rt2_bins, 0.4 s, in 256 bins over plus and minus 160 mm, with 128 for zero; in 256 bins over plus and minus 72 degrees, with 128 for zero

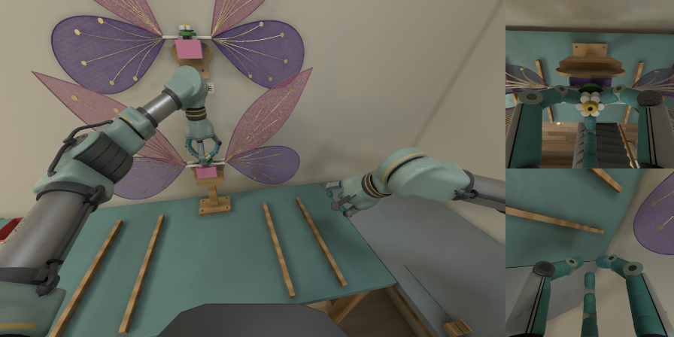R 496 -266 217, 56 9 -82, 83 -4 56, 23, tips 0 -19 146, 17 10 146, -16 9 146. L 623 167 284, 2 0 -100, 65 -76 1, 29, tips 0 24 132, 19 -11 132, -20 -10 132. Base. Head 0 34. Camera 115 -1 597, 82 0 -57, 0 -100 0

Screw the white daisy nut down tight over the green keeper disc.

0 128 128 128 128 128 128 213 128 128 128 128 128 128 128 128 128 128 128 128 128 128 157 171 128 135 129 135 124 129 121 123 129 128 128 128 128 128
